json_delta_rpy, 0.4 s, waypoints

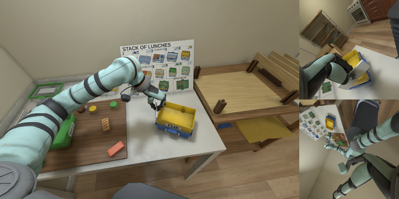R 139 -453 630, 38 83 41, -28 53 -80, 81, tips 13 -10 103, 18 89 104, 3 90 105. L 435 92 169, -1 0 -100, -23 97 1, 0, tips 13 -32 104, 19 -44 105, 5 -44 105. Base. Head 16 42. Camera 136 22 569, 63 21 -75, 28 -96 -4

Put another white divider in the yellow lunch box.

{"right": {"position": {"x": -0.2, "y": 0.7, "z": 0.1}, "rotation": {"roll": -0.2, "pitch": -0.1, "yaw": -0.1}}, "left": {"position": {"x": 31.8, "y": -87.3, "z": 3.3}, "rotation": {"roll": -0.2, "pitch": -0.7, "yaw": -14.4}, "thumb": {"thumb_x": 0.0, "thumb_y": -13.0, "thumb_z": -5.0}, "index": {"index_x": -1.6, "index_y": 8.4, "index_z": -3.7}, "middle": {"middle_x": -0.3, "middle_y": 5.7, "middle_z": -2.9}}, "base": {"forward": 0.1, "left": -0.3, "turn_left": 0.1}, "head": {"pan": -0.6, "tilt": -0.6}}
